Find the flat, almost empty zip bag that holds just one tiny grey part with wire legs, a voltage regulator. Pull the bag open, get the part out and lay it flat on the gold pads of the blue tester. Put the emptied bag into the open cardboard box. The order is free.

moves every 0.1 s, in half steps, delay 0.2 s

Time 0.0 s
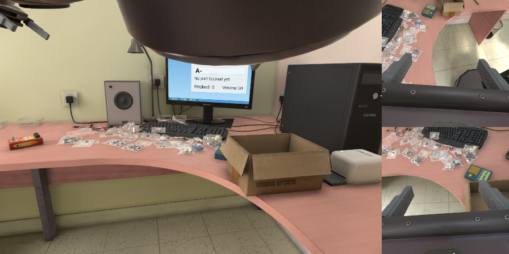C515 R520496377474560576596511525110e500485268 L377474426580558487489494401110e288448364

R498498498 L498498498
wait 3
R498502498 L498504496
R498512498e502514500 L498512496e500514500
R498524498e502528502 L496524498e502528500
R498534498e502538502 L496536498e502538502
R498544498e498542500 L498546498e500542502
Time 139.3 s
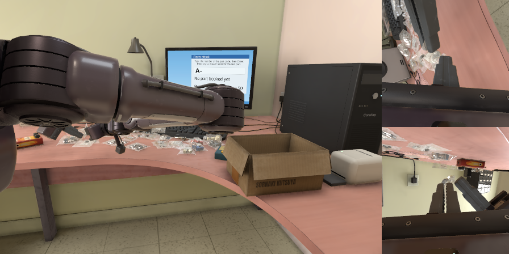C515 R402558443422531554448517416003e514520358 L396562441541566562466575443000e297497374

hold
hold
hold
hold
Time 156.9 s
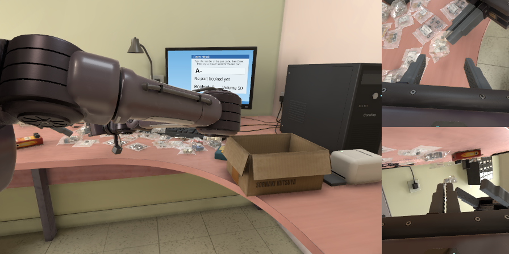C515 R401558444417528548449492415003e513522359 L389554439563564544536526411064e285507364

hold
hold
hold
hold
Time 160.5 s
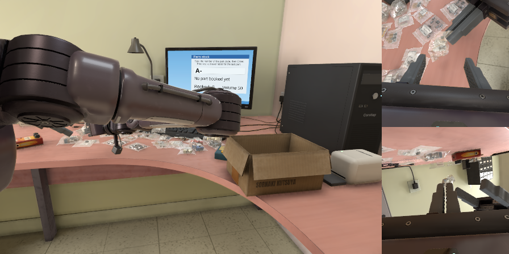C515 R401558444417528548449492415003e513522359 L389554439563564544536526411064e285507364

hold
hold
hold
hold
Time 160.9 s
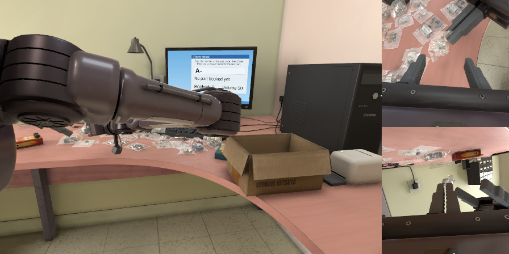C515 R401558444417528548449492415003e513522359 L389554439563564544536526411064e285507364

hold
L500496500496488498460
L500494502491476493460
L500492500489472493460
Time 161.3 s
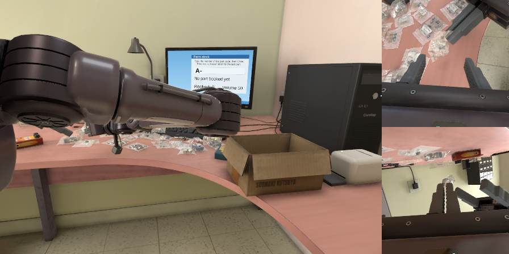C515 R401558444417528548449492415003e513522359 L389554439562564546540525412064e285507364

L500492502489472493500e507492509
L500494502491472493500
L498494502491472493460
L498494500489472491460
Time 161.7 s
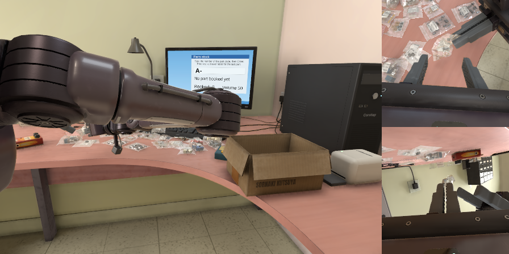C515 R401558444417528548449492415003e513522359 L390553440555565553559514421043e286506366

L500492500489474491471
L500494500489474493500
L500496502491474495500
L507506511494484495500
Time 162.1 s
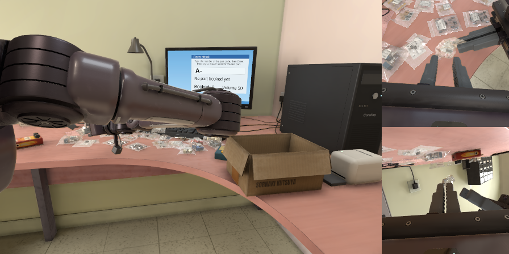C515 R401558444417528548448492415003e513522359 L389552441547566558575504434016e289506368

L512518517
L516524520
L516522520502500500500
L513520511512500497500
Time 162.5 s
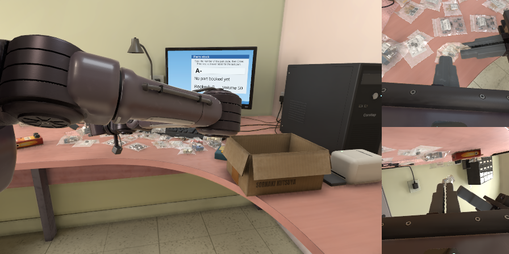C515 R401558444417528548448492415003e513522359 L392555444545567559580500440000e293508371

L508520505523502495500
L504520500527502493500
L502520502527500493500
L502518502527502493500
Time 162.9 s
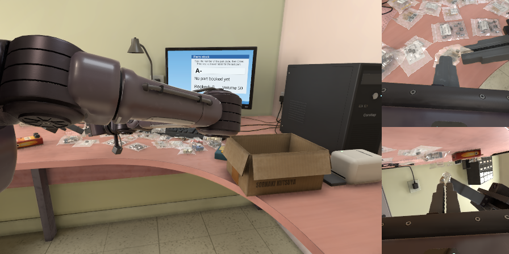C515 R401558444417528548449492415003e513522359 L394560447547557568579506440000e291513370

L500518502527502493500
L498518502527502493500
L496516502525500493500
L498508500517500496500
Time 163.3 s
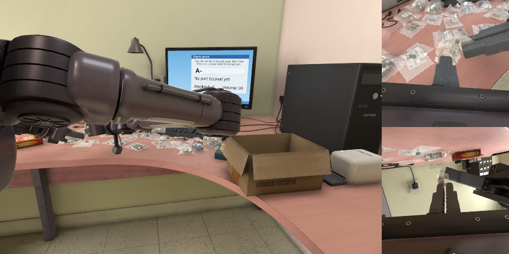C515 R401558444417528548449492415003e513522359 L395565448550540577579515441000e289520366

hold
hold
hold
hold
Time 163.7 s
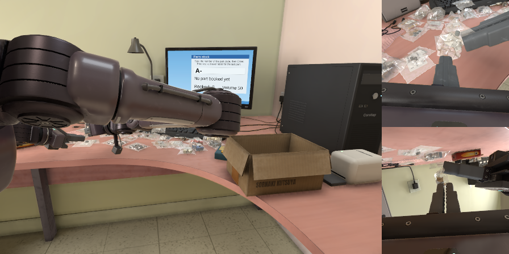C515 R401558444417528548448492415003e513522359 L395566448551534579579518442000e289523365

hold
hold
hold
hold
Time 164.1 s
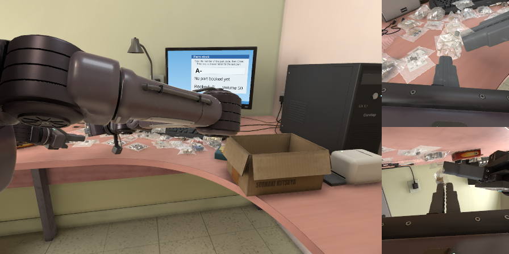C515 R401558444417528548449492415003e513522359 L395566448551534579579518442000e289523365

hold
hold
hold
hold
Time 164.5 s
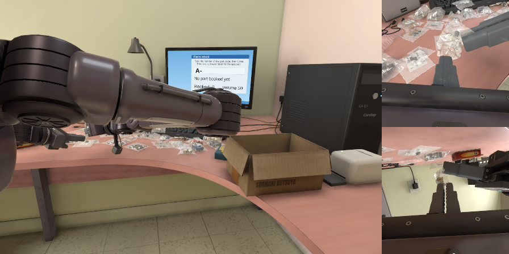C515 R401558444417528548449492415003e513522359 L395566448551534579579518442000e289523365

hold
hold
hold
hold
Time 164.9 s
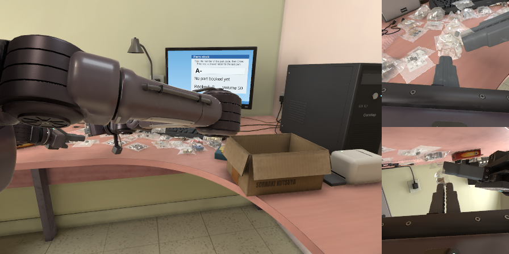C515 R401558444417528548449492415003e513522359 L395566448551534579579518442000e289523365

hold
hold
hold
hold
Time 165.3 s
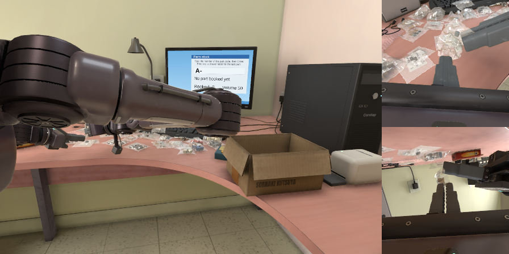C515 R401558444417528548448492415003e513522359 L395566448551534579579518442000e289523365

hold
hold
hold
hold
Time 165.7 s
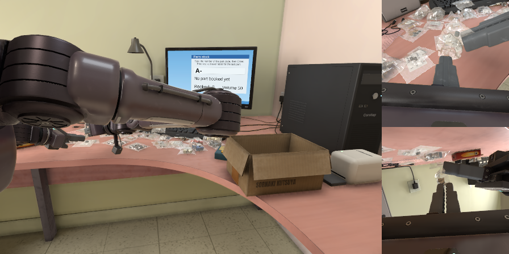C515 R401558444417528548448492415003e513522359 L395566448551534579579518442000e289523365

hold
hold
hold
hold
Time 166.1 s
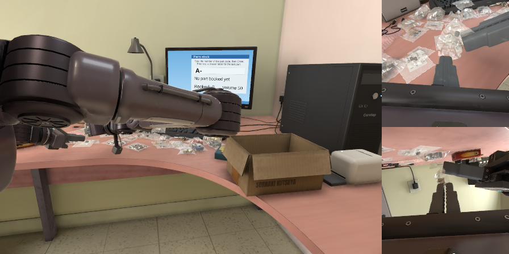C515 R401558444417528548448492415003e513522359 L395566448551534579579518442000e289523365

hold
hold
hold
hold
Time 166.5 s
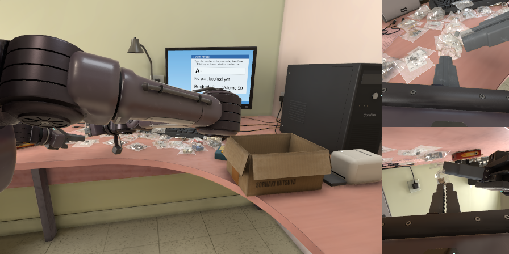C515 R401558444417528548449492415003e513522359 L395566448551534579579518442000e289523365

hold
L498508504
L497518508
L491520505
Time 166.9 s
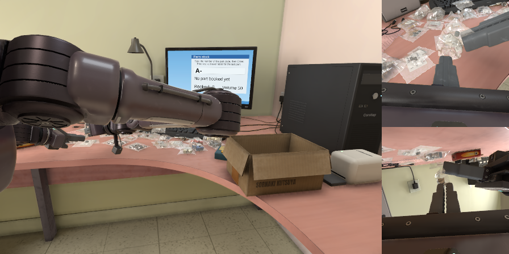C515 R401558444417528548449492415003e513522359 L394567448551534579579518442000e289523365

L486516500
L484504484
L485492470
L488486462e481488486
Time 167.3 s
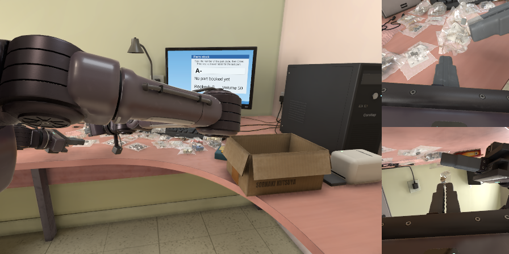C515 R401558444417528548449492415003e513522359 L392570448551534579579518442000e288524364

L490484465
L492490479
L497496492
hold
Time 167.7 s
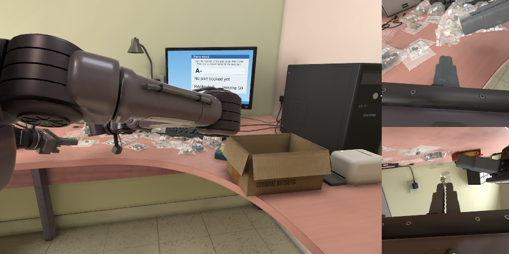C515 R401558443417528548449492415003e513522359 L390568441551534579579518442000e284522361

hold
hold
hold
hold
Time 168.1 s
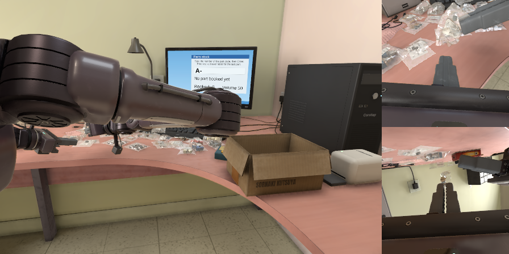C515 R401558444417528548449492415003e513522359 L390568441551534579579518442000e284522361

hold
hold
hold
hold
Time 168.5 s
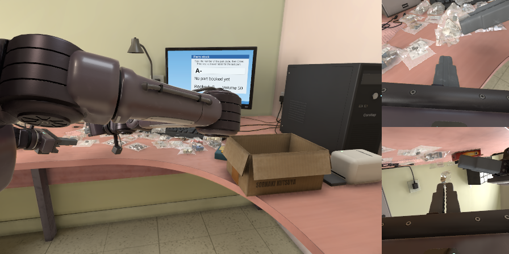C515 R401558444417528548449492415003e513522359 L390568441551534579579518442000e284522361

hold
hold
hold
hold
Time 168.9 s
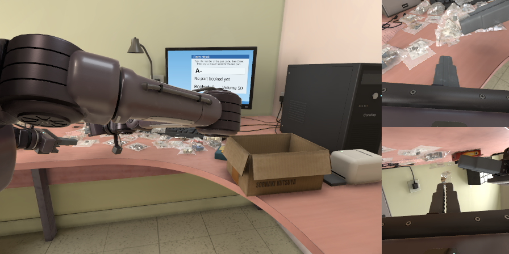C515 R401558444417528548449492415003e513522359 L390568441551534579579518442000e284522361

hold
hold
hold
hold
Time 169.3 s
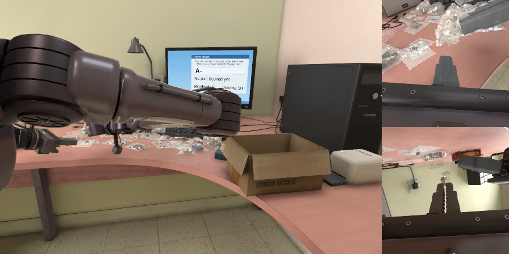C515 R401558444417528548448492415003e513522359 L390568441551534579579518442000e284522361

hold
hold
hold
hold
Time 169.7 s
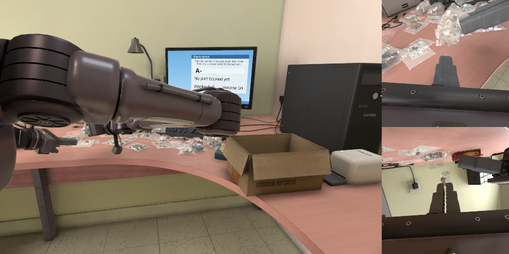C515 R401558444417528548449492415003e513522359 L390568441551534579579518442000e284522361

hold
hold
hold
hold
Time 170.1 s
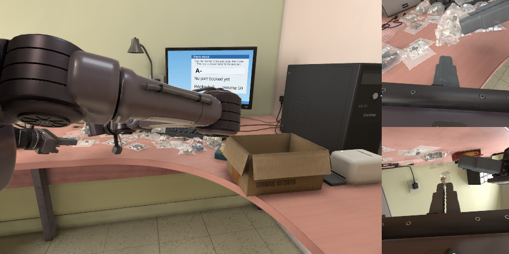C515 R401558444417528548449492415003e513522359 L390568441551534579579518442000e284522361

hold
hold
hold
hold
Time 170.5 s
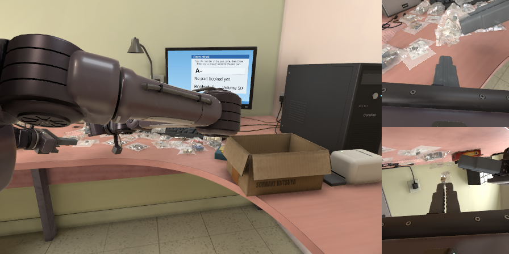C515 R401558444417528548449492415003e513522359 L390568441551534579579518442000e284522361

hold
hold
hold
hold
